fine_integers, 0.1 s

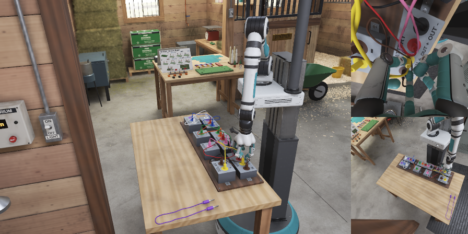R 224 333 90, 0 0 -100, -92 40 0, 22, tips 0 -24 146, 26 -8 109, 10 13 145, -9 14 146, -26 -8 108. Base. Camera 576 1509 891, 0 -91 -42, -100 2 -5
22369,33311,8950,-17163,26311,-42,2206,0,-2385,14573,2560,-792,10872,978,1337,14504,-947,1372,14594,-2576,-849,10838,0,0,0

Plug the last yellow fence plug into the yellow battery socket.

22374,33342,8961,-17157,26313,-37,3939,0,-3169,14643,2563,-819,10884,1632,2243,14612,-1552,2130,14600,-2575,-844,10874,10,10,0
